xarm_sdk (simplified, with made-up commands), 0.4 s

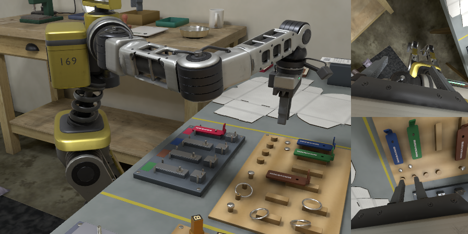R 444 -381 85, -1 1 -100, -67 -74 0, 25. L 180 214 302, 0 0 -100, 0 -100 0, 110. Base. Camera -52 -1162 457, 24 89 -39, 96 -26 0
right.set_servo_cartesian([444.4, -381.5, 84.6, 180.0, 0.5, -42.0])
right.set_gripper_position(197)
left.set_servo_cartesian([179.7, 214.3, 302.2, 180.0, 0.0, 0.0])
left.set_gripper_position(850)
base.move(0.0, 0.0, 0.0)

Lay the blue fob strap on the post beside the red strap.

right.set_servo_cartesian([531.0, -432.6, 82.0, 179.9, 0.0, -42.2])
left.set_servo_cartesian([179.9, 214.2, 302.6, 180.0, 0.0, 0.0])
